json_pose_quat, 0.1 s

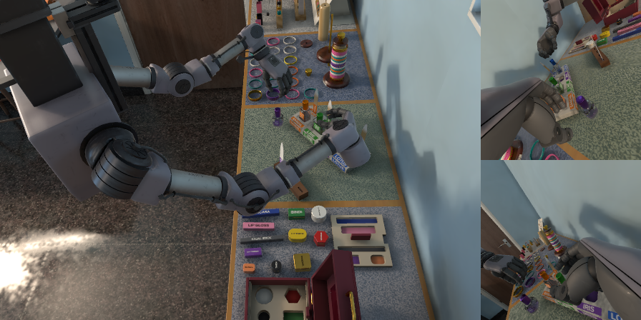R 675 -141 178, -15 89 -42, 99 17 0, 30, tips 15 25 124, 22 69 125, 5 70 125, -11 40 66, -27 37 59. L 667 125 123, 2 -8 -100, -25 96 -9, 38, tips 15 -20 125, 23 -73 126, 5 -73 125, -13 -73 122, -34 -74 110. Base. Camera 37 -809 1083, 27 58 -77, 84 -53 -11
{"right": {"position": [0.675, -0.141, 0.178], "rotation": [0.409, -0.543, -0.646, -0.347], "gripper": 0.030, "thumb": [0.015, 0.025, 0.124], "index": [0.022, 0.069, 0.125], "middle": [0.005, 0.070, 0.125], "ring": [-0.011, 0.040, 0.066], "little": [-0.027, 0.037, 0.059]}, "left": {"position": [0.667, 0.125, 0.123], "rotation": [0.006, -0.128, 0.991, -0.043], "gripper": 0.038, "thumb": [0.015, -0.020, 0.125], "index": [0.023, -0.073, 0.126], "middle": [0.005, -0.073, 0.125], "ring": [-0.013, -0.073, 0.122], "little": [-0.034, -0.074, 0.110]}, "base": [0.000, 0.000, 0.000]}

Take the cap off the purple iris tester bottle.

{"right": {"position": [0.675, -0.141, 0.177], "thumb": [0.015, 0.024, 0.125], "index": [0.023, 0.069, 0.125], "ring": [-0.011, 0.040, 0.065], "little": [-0.027, 0.038, 0.059]}, "left": {"position": [0.667, 0.125, 0.122], "gripper": 0.039, "thumb": [0.014, -0.020, 0.124], "index": [0.023, -0.074, 0.126], "middle": [0.005, -0.074, 0.125], "little": [-0.033, -0.074, 0.110]}, "base": [-0.008, 0.041, -0.068]}
